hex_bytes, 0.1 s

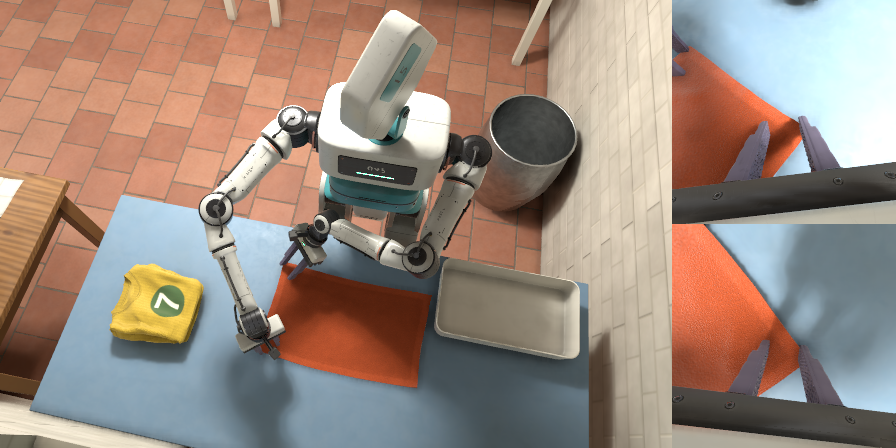R -193 1519 271, 3 100 -6, -88 0 -47, 44. L -142 1511 512, -49 83 -28, -50 0 87, 45. Base. Camera 1536, 1 91 41, 100 -1 0

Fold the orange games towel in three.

805802814800800800A7F7FA7FA818800800800A6F800800800
